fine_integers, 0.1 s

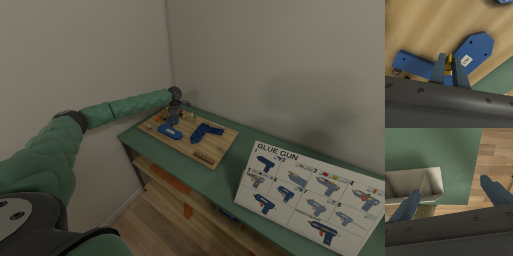R 645 -560 1168, 0 0 -100, 0 -100 0, 110. L 822 388 882, 0 0 -100, -98 -18 0, 14. Base. Head 20 40. Camera 142 27 1479, 71 26 -65, 34 -94 0
64474,-56034,116780,-31401,-1,28,11000,82178,38808,88197,24098,-20129,-50,1408,0,0,0,3474,6992

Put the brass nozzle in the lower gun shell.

64481,-56034,116774,-31409,0,34,11000,81425,37555,88181,22350,-22058,-76,1003,11,-11,-1,3468,6993
